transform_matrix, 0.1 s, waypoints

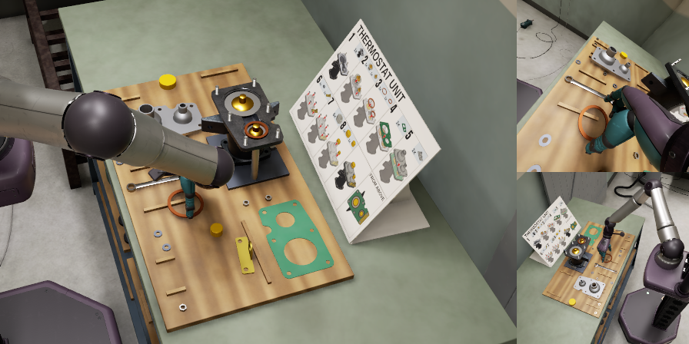R 442 -45 855, -11 2 -99, 12 99 0, 64, tips 15 -7 124, 15 100 125, 6 44 74, -10 40 66, -21 39 59. Base. Camera 175 -1045 2104, 26 61 -75, 94 -35 5
matrix: -0.986 0.124 -0.112 0.442 0.123 0.992 0.017 -0.045 0.113 0.003 -0.994 0.855; gripper: 0.064; thumb: 0.015 -0.007 0.124; index: 0.015 0.100 0.125; middle: 0.006 0.044 0.074; ring: -0.010 0.040 0.066; little: -0.021 0.039 0.059
base: 0.000 0.000 0.000

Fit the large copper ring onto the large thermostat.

matrix: -0.986 0.124 -0.112 0.444 0.123 0.992 0.017 -0.043 0.113 0.003 -0.994 0.844; gripper: 0.061; thumb: 0.015 -0.002 0.125; index: 0.015 0.098 0.126; middle: 0.006 0.043 0.073
